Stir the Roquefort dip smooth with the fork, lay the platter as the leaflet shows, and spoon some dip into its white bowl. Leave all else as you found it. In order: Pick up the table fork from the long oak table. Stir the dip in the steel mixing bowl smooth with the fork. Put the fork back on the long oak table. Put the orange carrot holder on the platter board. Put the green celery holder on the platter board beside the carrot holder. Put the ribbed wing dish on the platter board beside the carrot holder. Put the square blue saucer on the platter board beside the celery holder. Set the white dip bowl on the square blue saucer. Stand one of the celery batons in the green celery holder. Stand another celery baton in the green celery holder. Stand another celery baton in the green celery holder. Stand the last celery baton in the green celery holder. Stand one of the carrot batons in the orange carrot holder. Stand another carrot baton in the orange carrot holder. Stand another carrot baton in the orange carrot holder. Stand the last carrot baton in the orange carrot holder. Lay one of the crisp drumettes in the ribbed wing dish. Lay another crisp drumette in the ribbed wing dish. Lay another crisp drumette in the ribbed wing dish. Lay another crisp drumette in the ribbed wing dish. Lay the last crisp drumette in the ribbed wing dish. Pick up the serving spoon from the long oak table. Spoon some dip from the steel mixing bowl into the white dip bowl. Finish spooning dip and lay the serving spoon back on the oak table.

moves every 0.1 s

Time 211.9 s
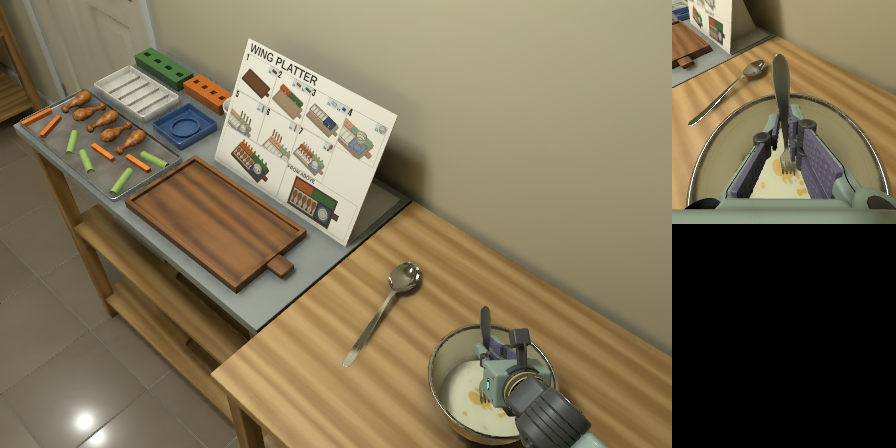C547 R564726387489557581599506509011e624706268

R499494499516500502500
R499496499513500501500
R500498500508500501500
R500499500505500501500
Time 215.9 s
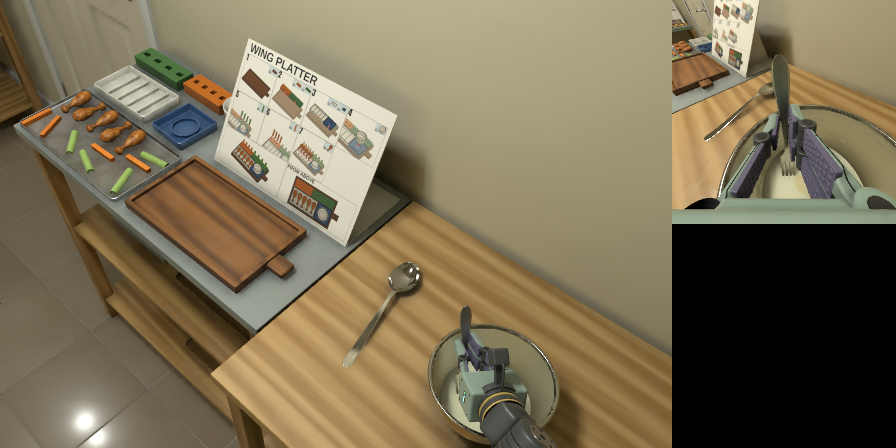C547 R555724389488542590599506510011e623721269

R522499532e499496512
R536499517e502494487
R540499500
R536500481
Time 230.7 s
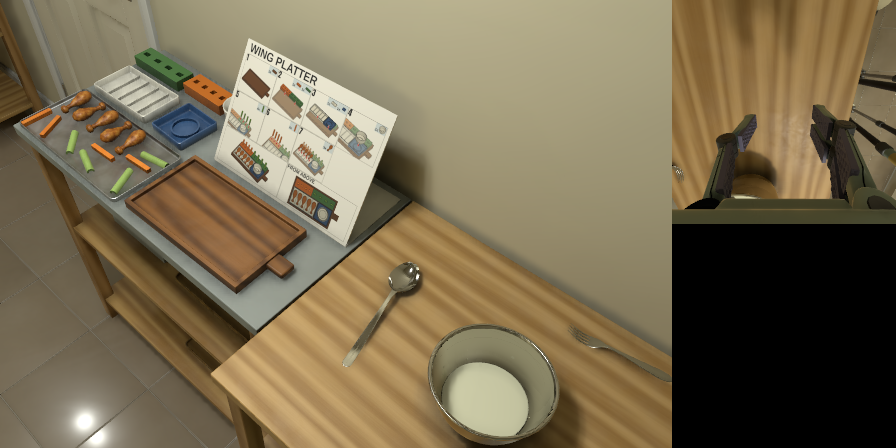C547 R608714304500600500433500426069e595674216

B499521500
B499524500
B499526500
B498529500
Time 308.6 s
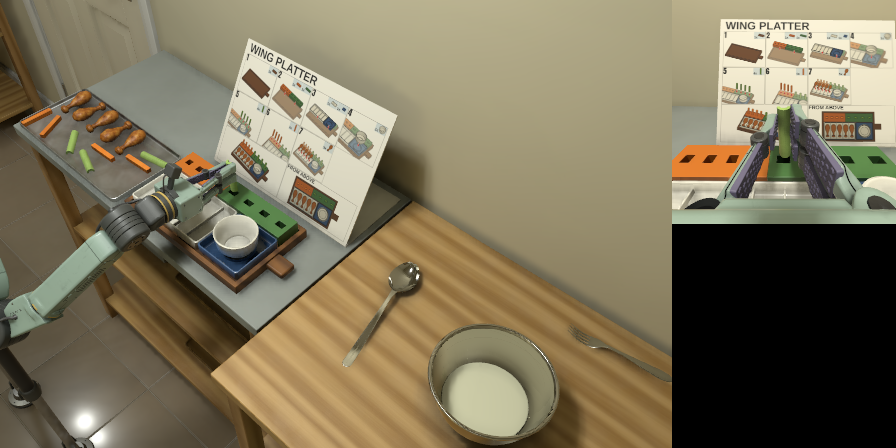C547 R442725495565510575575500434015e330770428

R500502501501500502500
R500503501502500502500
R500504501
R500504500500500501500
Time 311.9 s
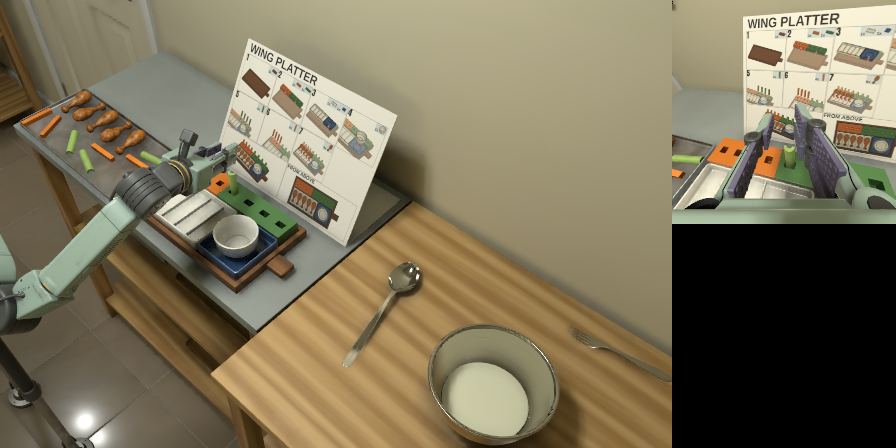C547 R442712497535539585591507460026e347743420

R499507503473467512500
R500509503470466508500
R501510503469467503500
R501510502468466499500e539433541
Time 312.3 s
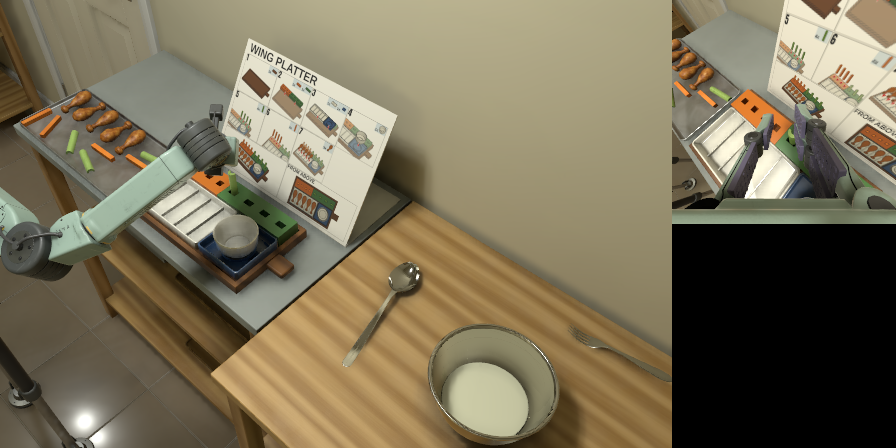C547 R442716498491575566600508505026e369714430

R501510501469467495500e525431537
R502508500471467491500e512433533
R503508499474469487500e505447526
R504507499478472486500e500466517
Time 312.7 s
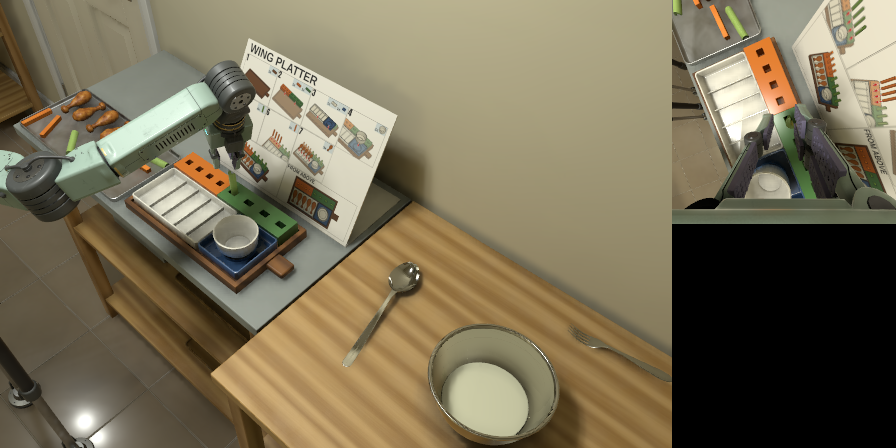C547 R443719498482595524587504548026e376687445

R503506499483476486500e500482508
R503505499487480488500
R502504500491484490500
R502503501493488492500
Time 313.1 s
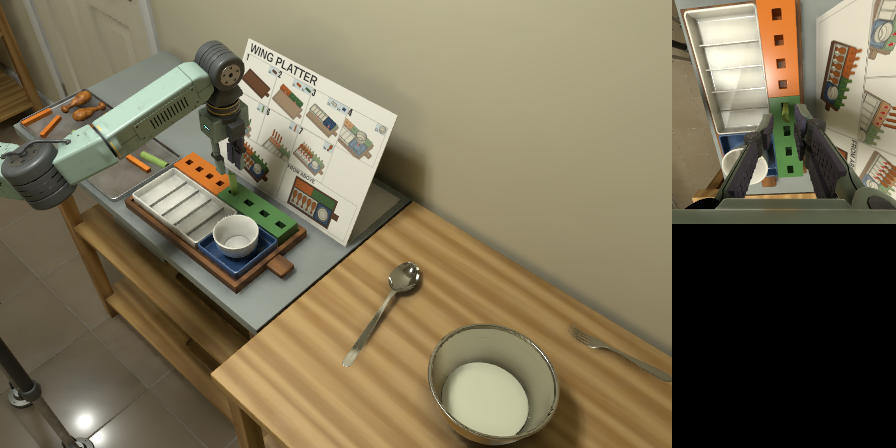C547 R444721498495600504571501571026e375682447

R501502500496492494500
R501501500498495496500
R500500500499497498500
R500500500499499499500
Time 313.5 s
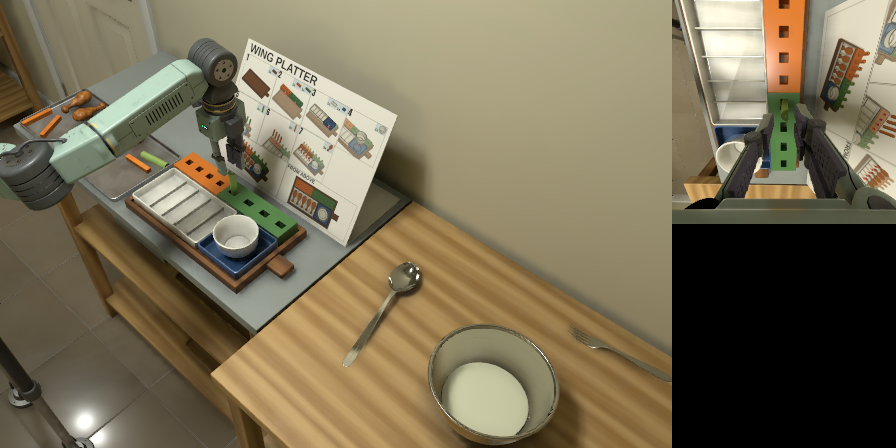C547 R444721498500600500566500575026e374681445

hold
hold
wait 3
R500505500
R500510501500499500500
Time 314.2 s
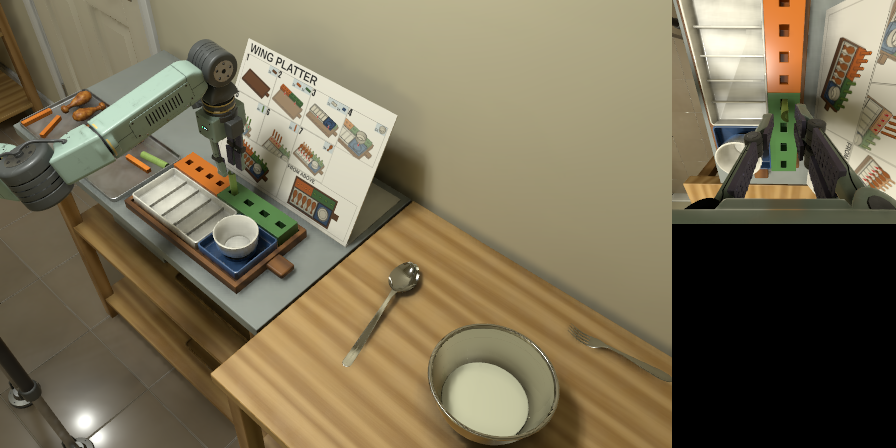C547 R444723498500600500566500575026e374681445

R500516501
R501519500500499500500
R500516500
R500510500500499500500
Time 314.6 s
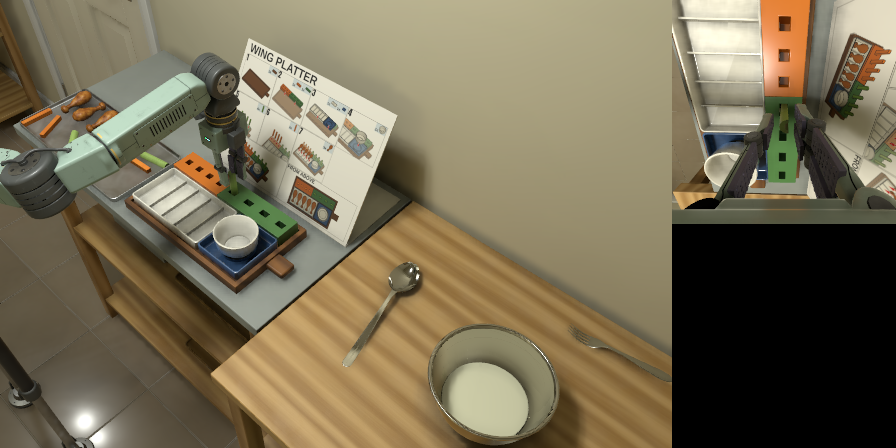C547 R444729499500600500565500576026e374685444

R500504500
hold
hold
R500500500500500500481
hold
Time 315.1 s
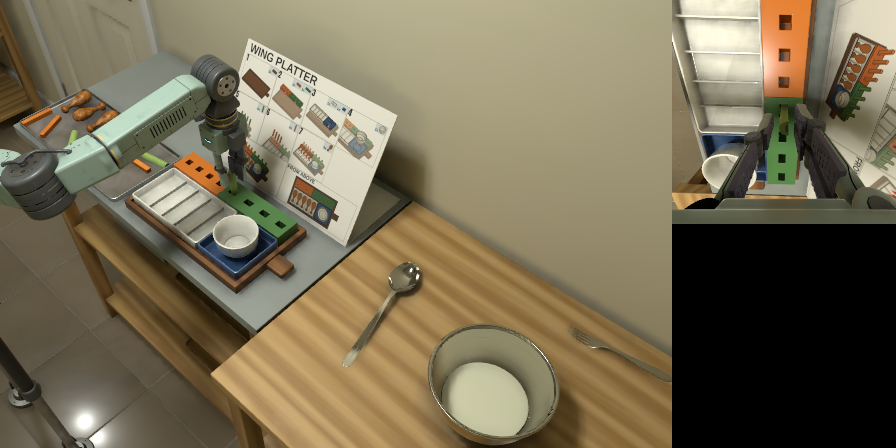C547 R444730499500600500564500577026e374685444

hold
hold
hold
hold
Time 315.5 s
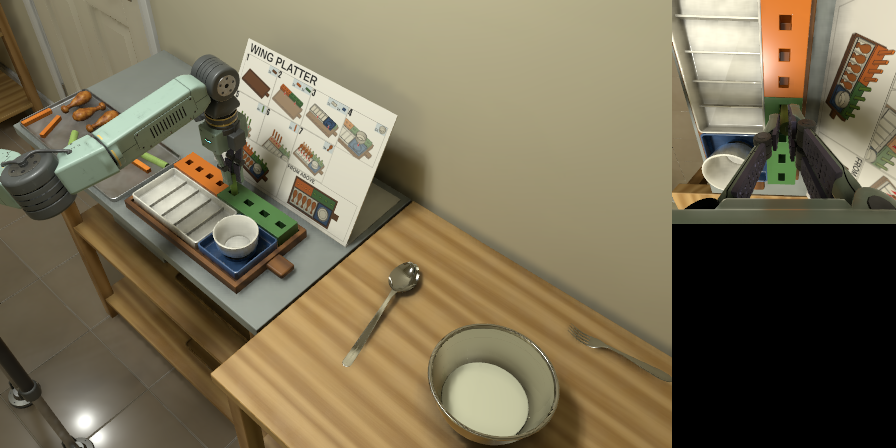C547 R444730499500600500564500577010e374685444

hold
R500500500500500500497
hold
hold
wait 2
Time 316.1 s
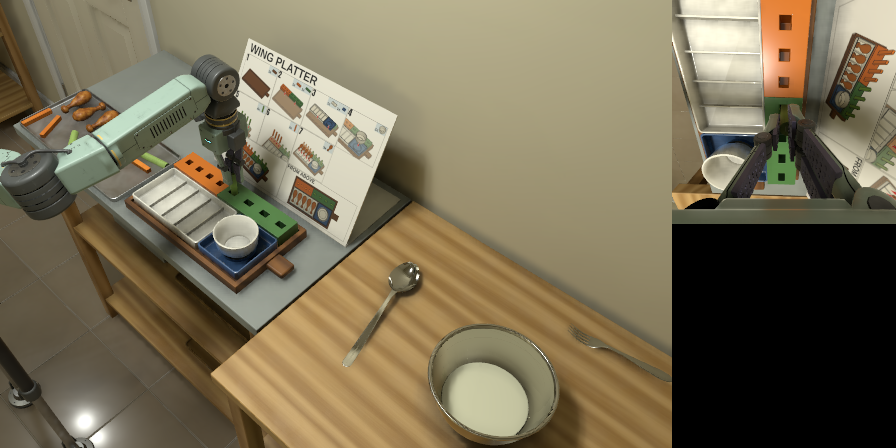C547 R444730499500600500564500577009e374685444

R500490500
R501479499500502500500
R503472497500509500500
R505473495500518500500
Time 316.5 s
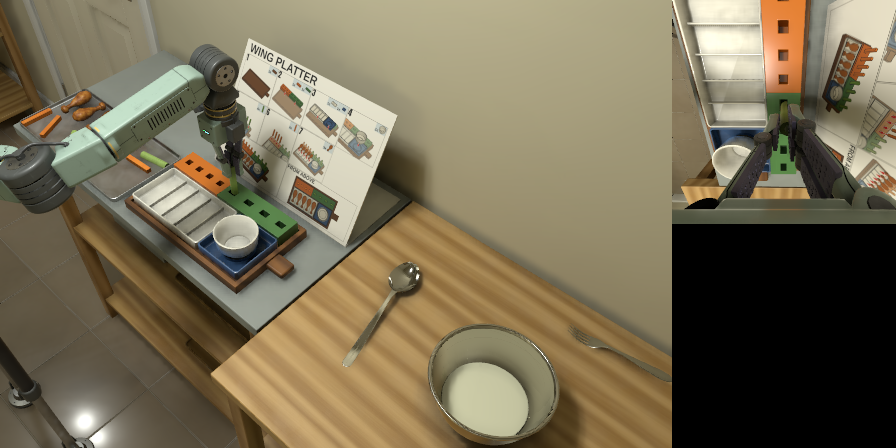C547 R445723498500600500568500573009e374682445

R509483493500529500500
R511494490500538500500
R513499488500544500500
R514499488500546500500
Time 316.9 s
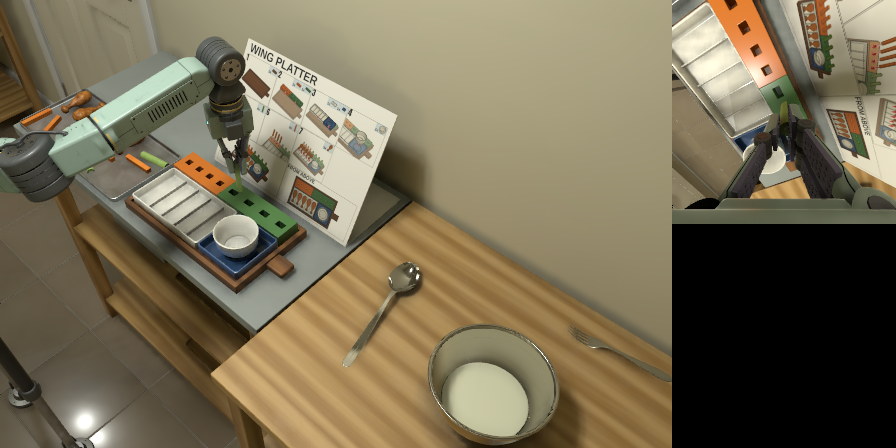C547 R449718494500600500596500529009e374678448

R514498487500547500500
R514499487500547499500
R514499487499548499500
R514499488499547500500
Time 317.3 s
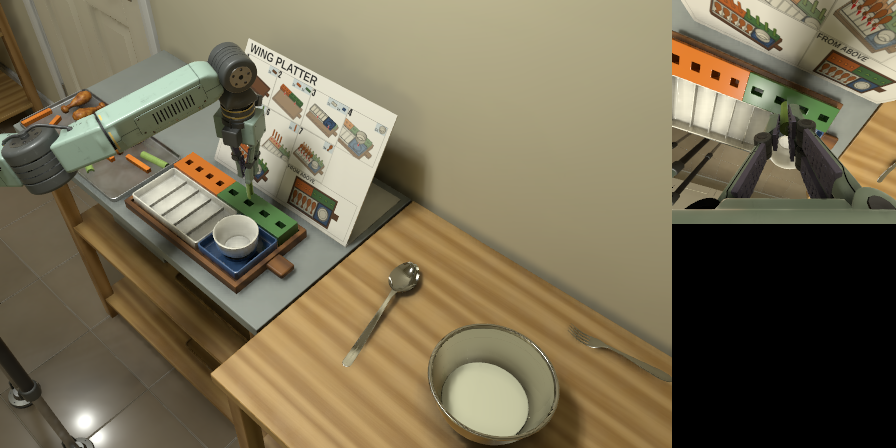C547 R455718488500600500591500459009e376677451

R514499488500546500500
R514499487500547499500
R514499487500547499500
R514499488500546500500
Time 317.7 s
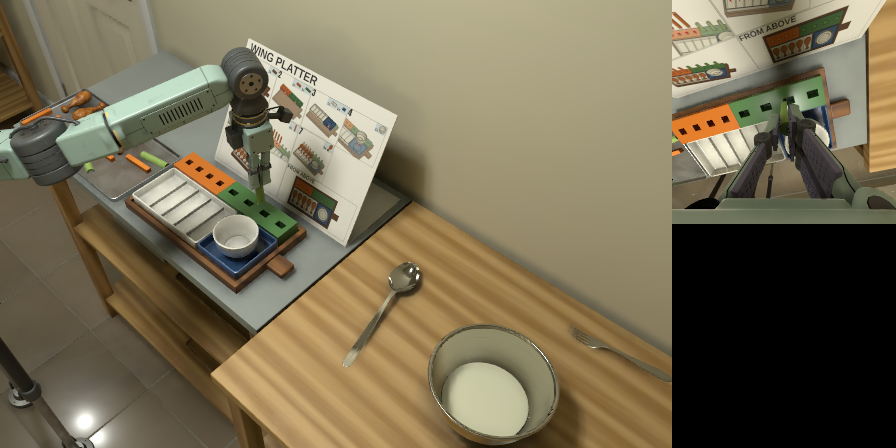C547 R461717483500600500545500411009e378677456

R514499487500547500500
R514499488499546500500
R513499488499544500500
R511499490499539499500
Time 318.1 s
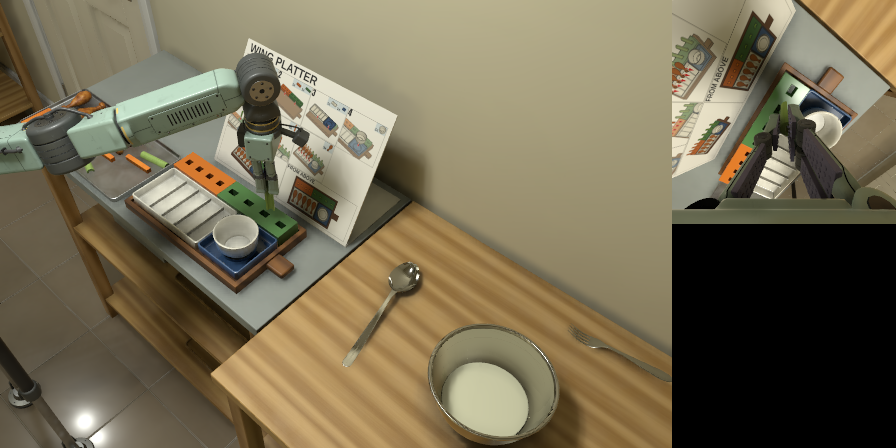C547 R467717478499600500478500402009e381678465

R510499491499533499500
R508499493500527500500
R506503495500520500500
R505507496499515500500
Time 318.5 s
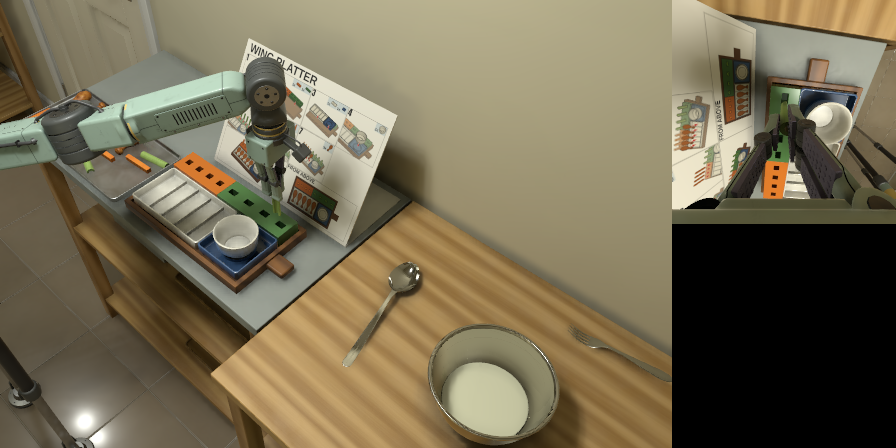C547 R471717475500600501440500420009e384680472

R503511497499508500500
R501513500500503500500
R500510499
R501505499
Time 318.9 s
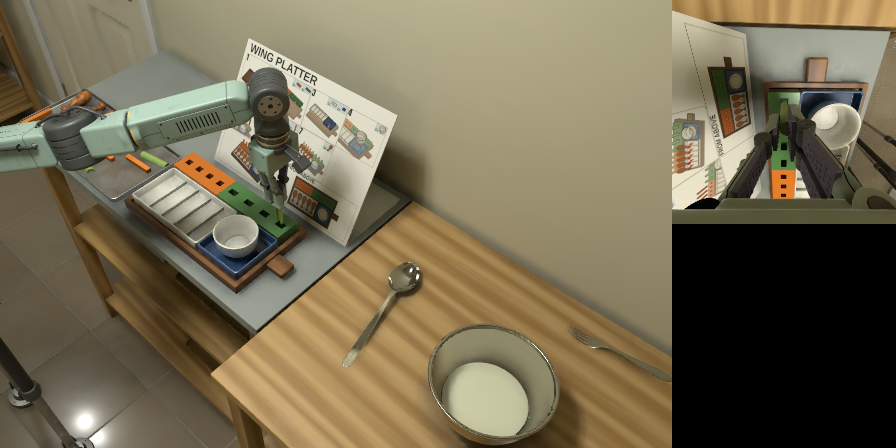C547 R472722474500600500434500425009e384682470

hold
R500501501
hold
hold
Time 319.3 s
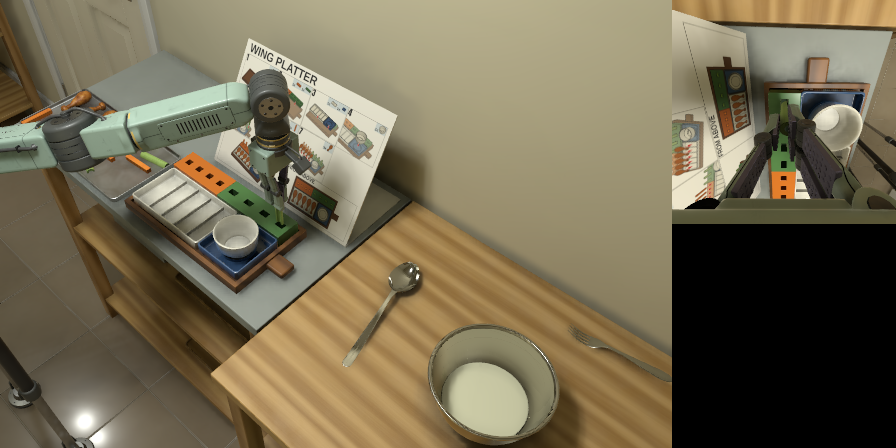C547 R472722474500600500434500424009e384682470

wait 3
R500501499
R500502499500501500500
R499503499
R499503500
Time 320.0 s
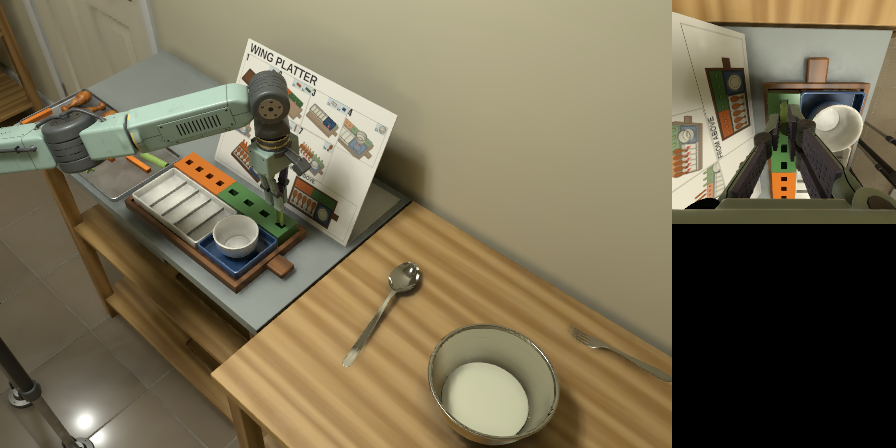C547 R472723474500600500434500425009e384682469

R500503500
R501504500
R500505500
R500505500
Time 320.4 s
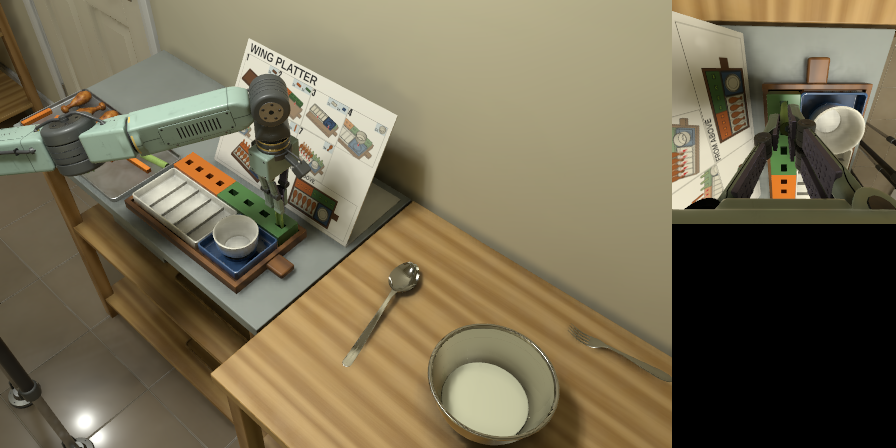C547 R472725474500600500434500425009e384683467

R500505500
R500506500
R500506500
R500506500
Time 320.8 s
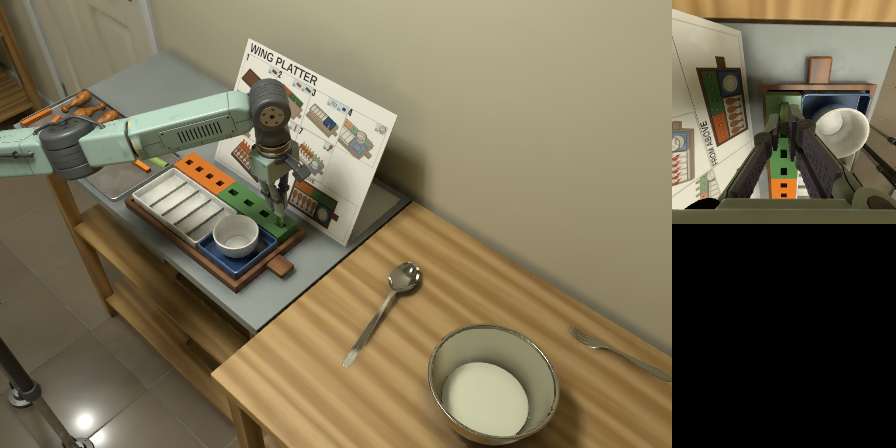C547 R472727474500600500434500425009e383684466

R500505500
R500505500
R500505500
R500504500
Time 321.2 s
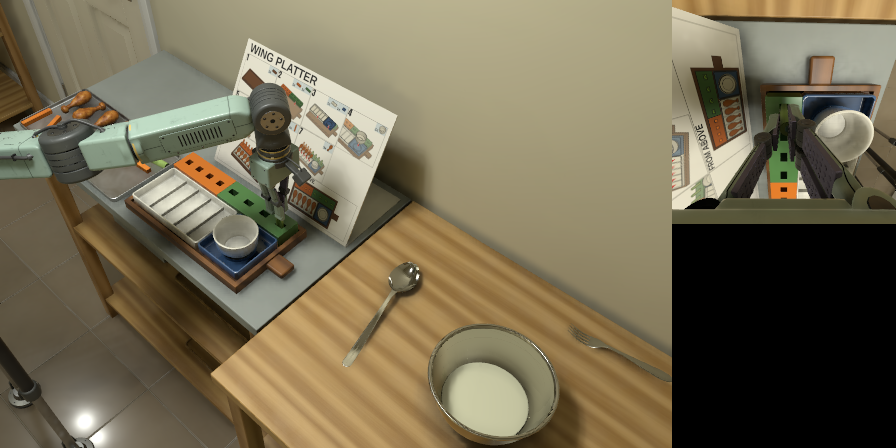C547 R472729474500600500434500425009e383684464

R500502500
hold
hold
R500500500500500500515
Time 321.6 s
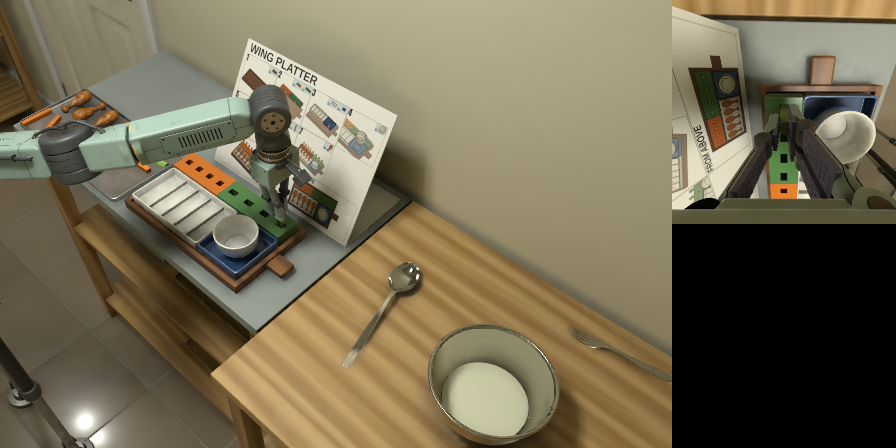C547 R472730474500600500434500425010e383685464

hold
hold
hold
hold
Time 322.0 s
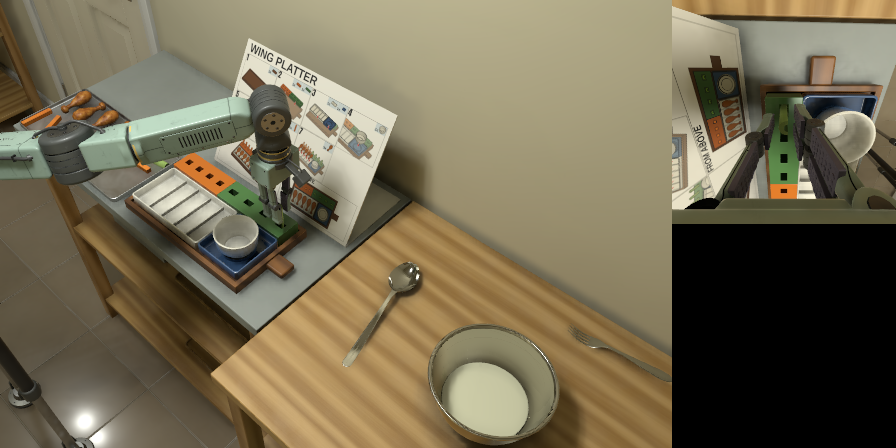C547 R472730474500600500434500425025e383685464

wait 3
R500499500
R500494500
R500488500
R500483500
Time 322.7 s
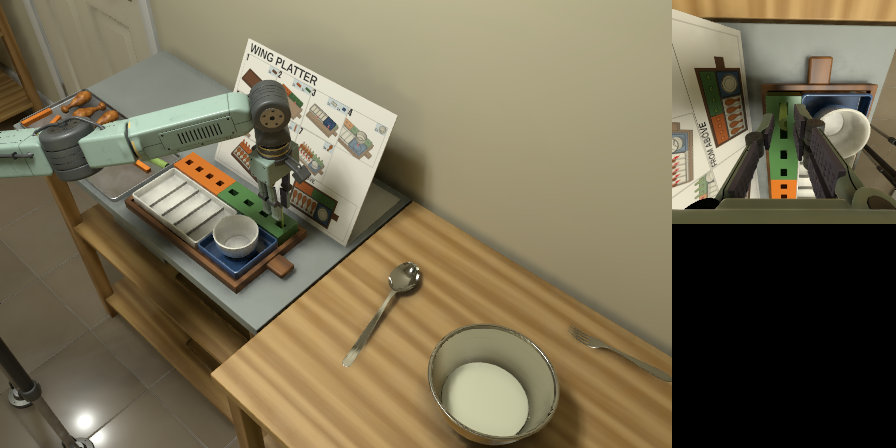C547 R472726474500600500434500425024e383684465

R500481500
R500485500
R500492500
R500497500
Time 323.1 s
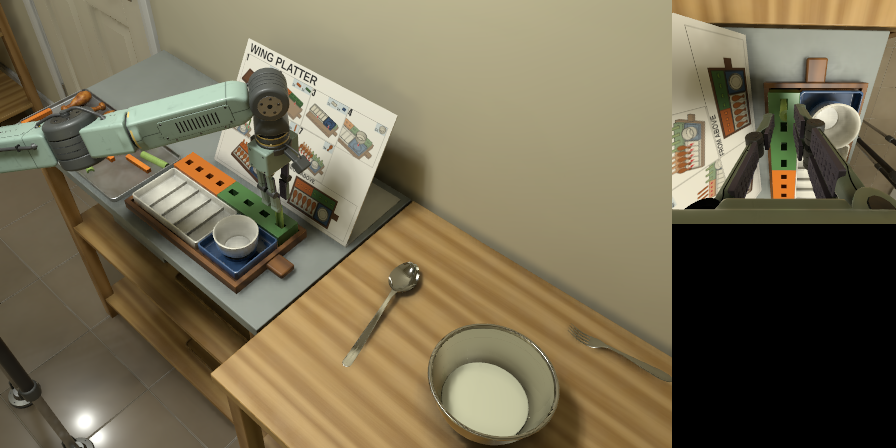C547 R472721474500600500434500425025e384682470

hold
hold
R500500500
R499497501
R495489503500498500500
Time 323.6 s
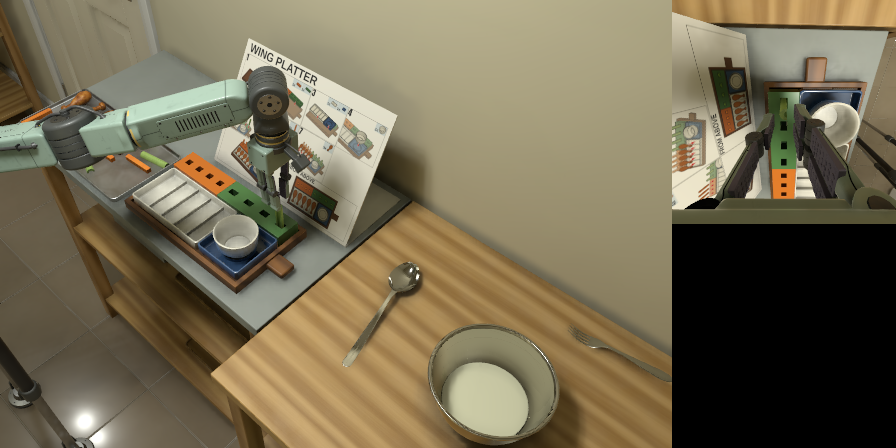C547 R471720474500600500434500425024e384681470

R490485507500495500500
R482492511500490501500
R475501515501487501500
R472504517501486501500
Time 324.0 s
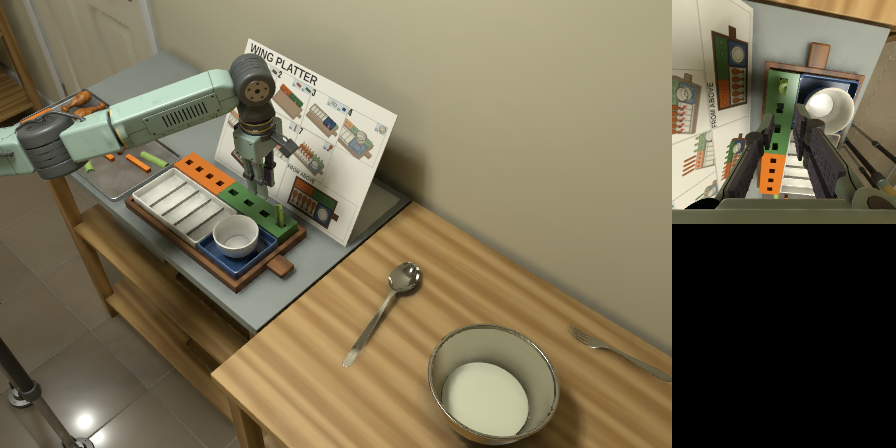C547 R463717479499600500446500416025e379676459

R467505521501484501500
R456508529501477502500
R445509535501472502500e481501466
R441509537501470502500
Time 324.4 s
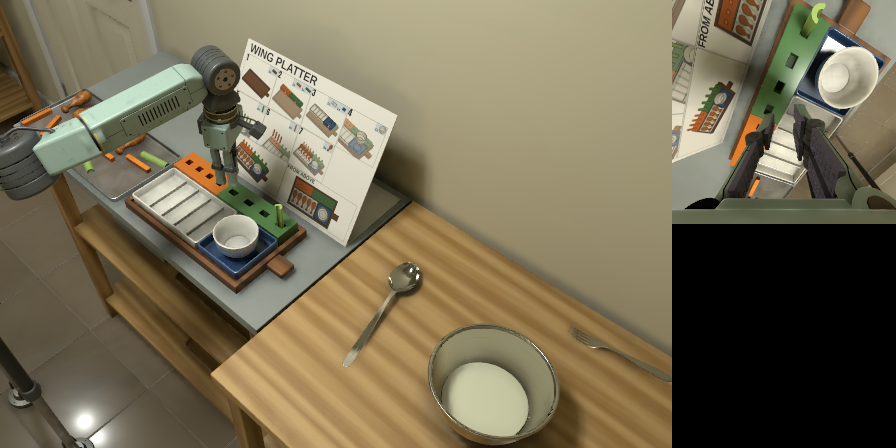C547 R443721492498600499478499402024e370674444

R442509537501470502500
R441510539501469503500
R442510538501470503500
R441510538501470503500
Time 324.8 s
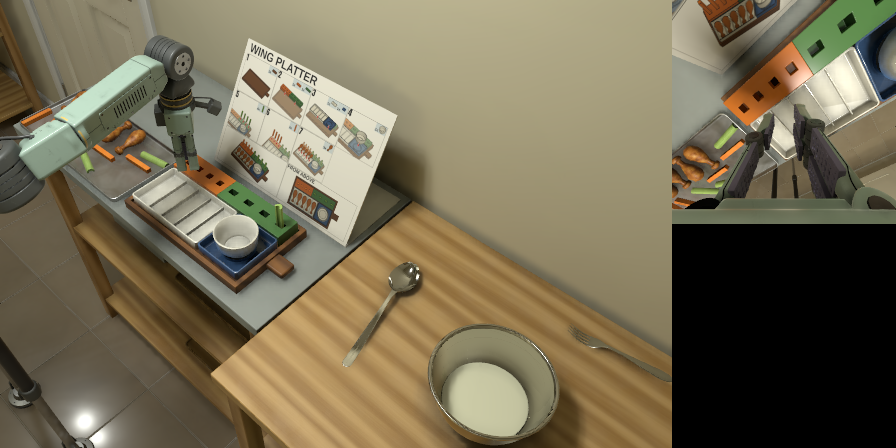C547 R417725508497600498523499403024e366674437

R442509537500470503500
R442510538500470502500
R443510538500470502500
R443509538500470503500
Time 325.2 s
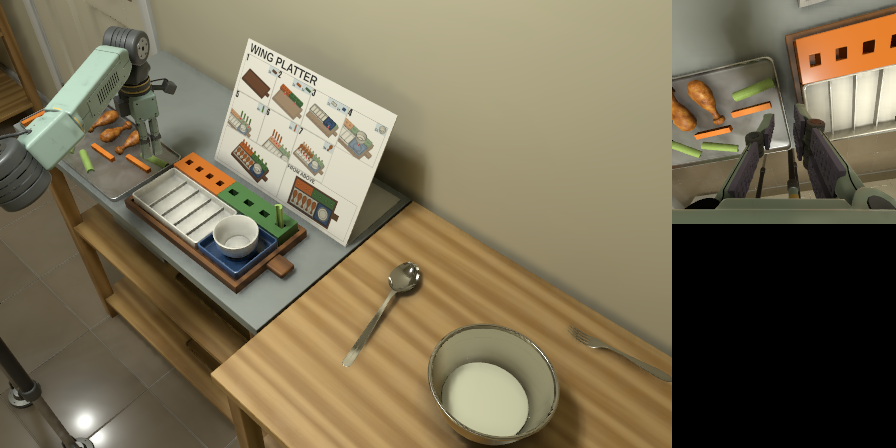C547 R392729523496600495563499422024e367675439

R443509538500470503500
R442510538499470502500
R441510538499470501500
R440510539500469502500
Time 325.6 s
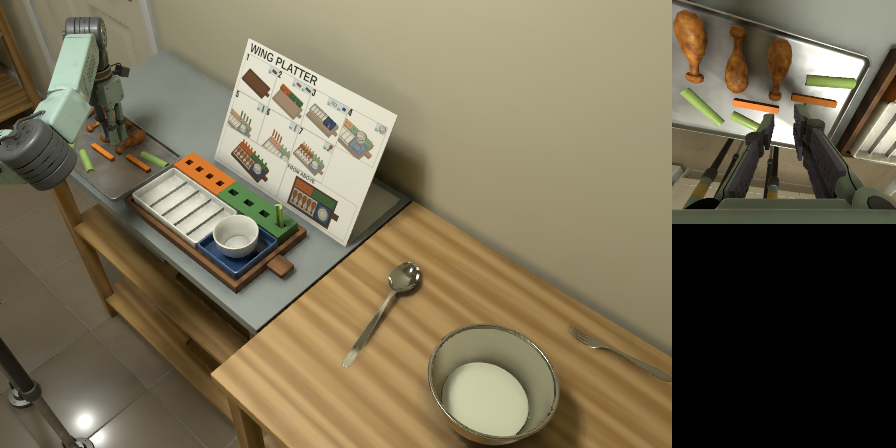C547 R367733539498600492590498457025e375675451

R443509537500471502500
R446509536499472501500
R450508533499474501500
R460507527500479501500e511504548
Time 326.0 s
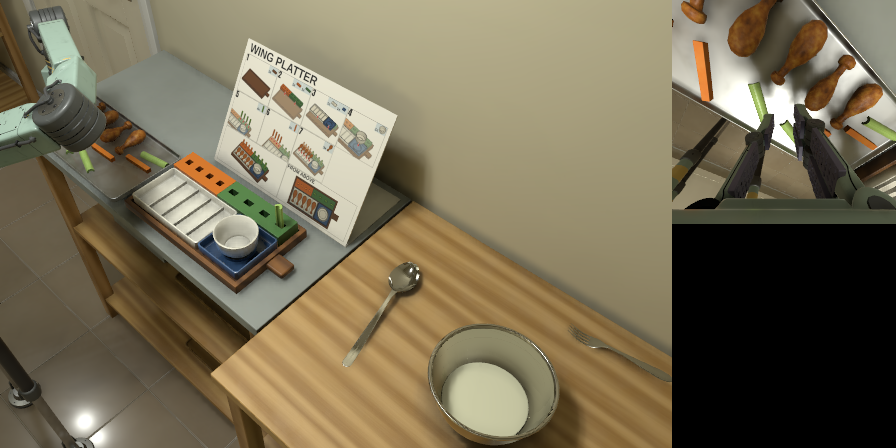C547 R345737553501599489600499496024e382674475

R471505519500485501500e511516539
R479503514500489501500e511520529
R487502510500493501500e506513520
R493501505
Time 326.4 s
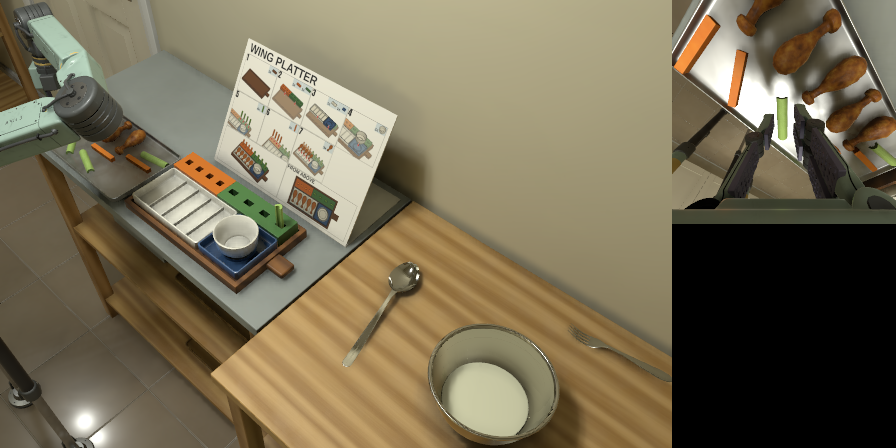C547 R337738558502599489599500510025e385679488

R497501502500499500500
R499500501
hold
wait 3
R500505500
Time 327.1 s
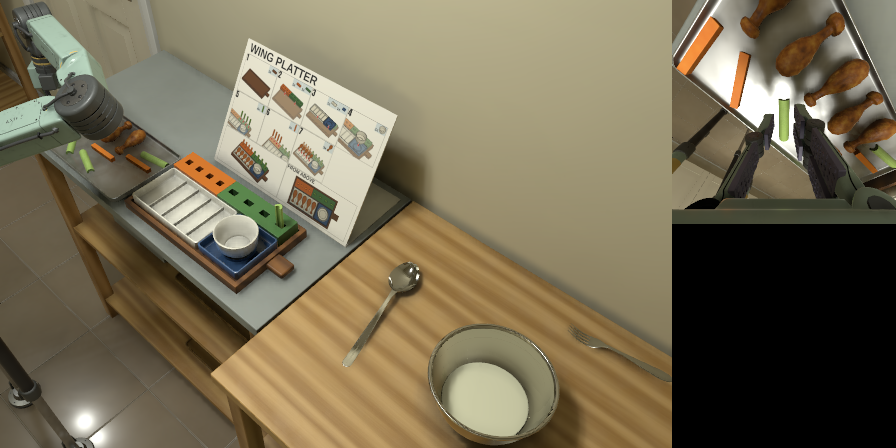C547 R336738558502599489599499510025e385679489

R500512500
R500519500
R500521500
R500517501501500500500
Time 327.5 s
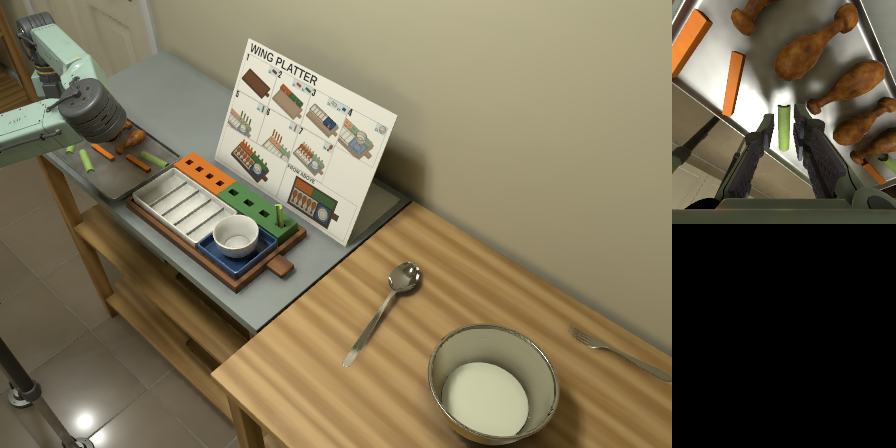C547 R336746558502599489599500511025e386682490

R500511501
R500505500
hold
hold
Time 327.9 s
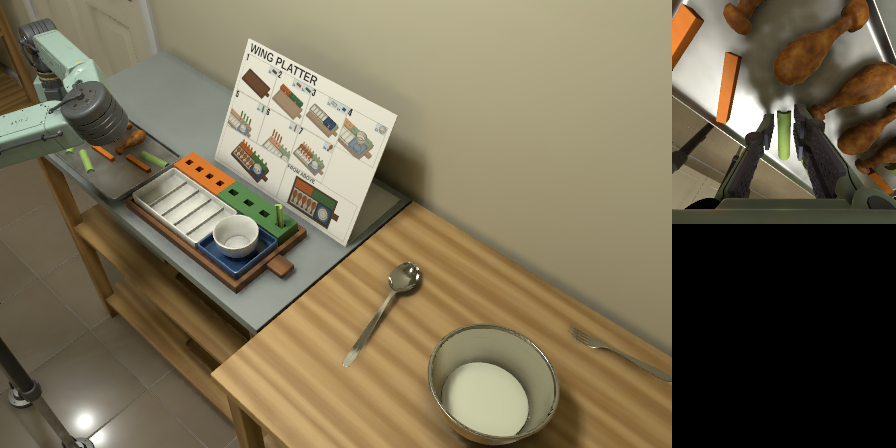C547 R336748559502599490599499511025e386683490

R500501500500500501485
hold
hold
hold
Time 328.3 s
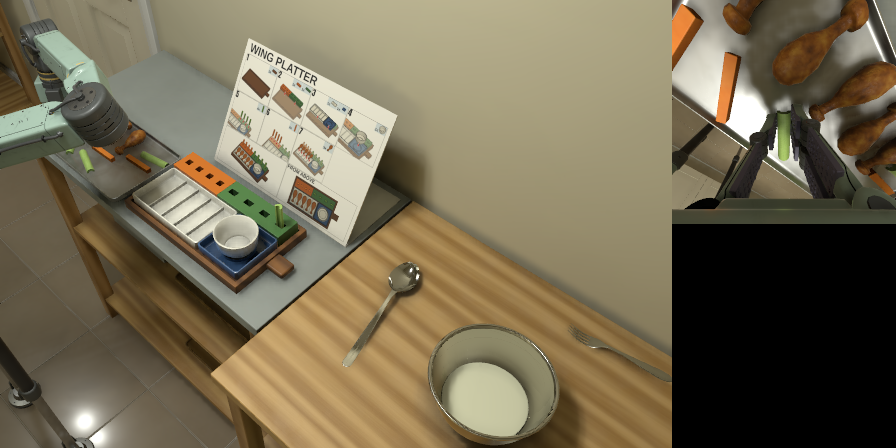C547 R336748559501600490599500510017e387684490

hold
R500500500
R500500500500500500494
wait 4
R500489500
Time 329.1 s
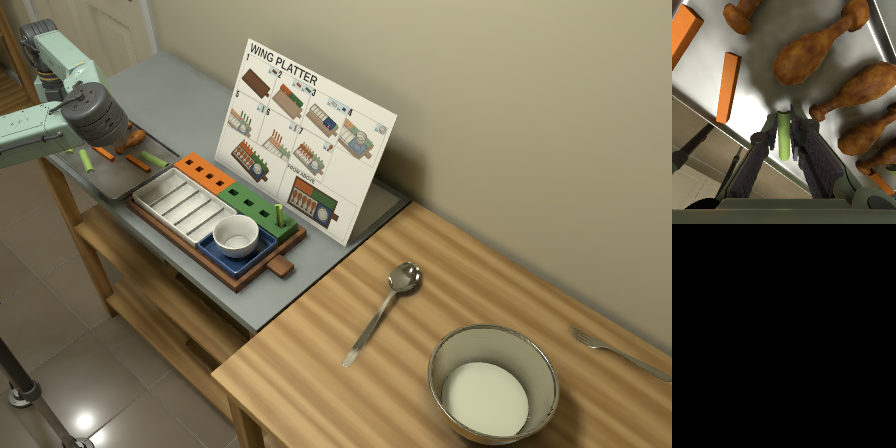C547 R336748559501600490599500510015e387684490

R503477498
R516468488501503500500
R531466478502507500500
R544474469503511500500
